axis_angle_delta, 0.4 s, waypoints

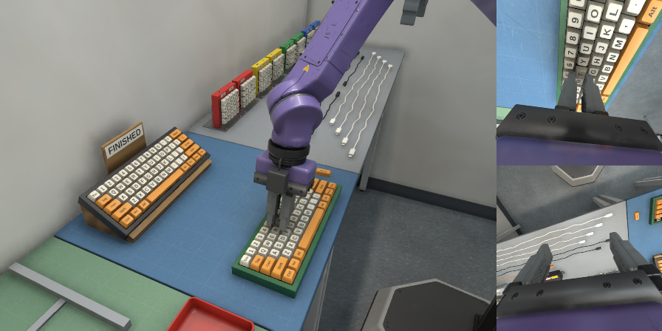R 353 -59 1146, 0 0 -100, 0 100 0, 94. L 416 435 868, -1 17 -98, -99 -12 -1, 14. Camera 195 877 1320, 45 -69 -56, -84 -54 0

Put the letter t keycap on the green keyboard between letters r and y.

right position: 0.0 0.0 0.0; rotation: -0.39 0.03 -0.92 0.1
left position: 0.0 0.0 -0.5; rotation: 0.14 -0.57 -0.81 0.3; gripper: 1.1
